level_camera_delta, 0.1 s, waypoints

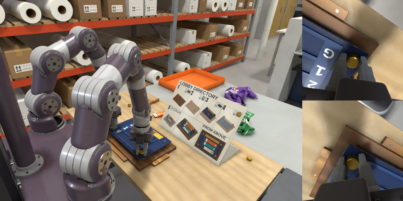R -30 648 719, 0 100 0, -99 0 16, 24. L -196 646 914, 0 100 1, -87 0 49, 24. Base. Camera 714, 1 47 88, 100 -2 0

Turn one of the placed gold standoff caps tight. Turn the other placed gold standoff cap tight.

R500500500500496500508 L501501499500496500508 B499499500
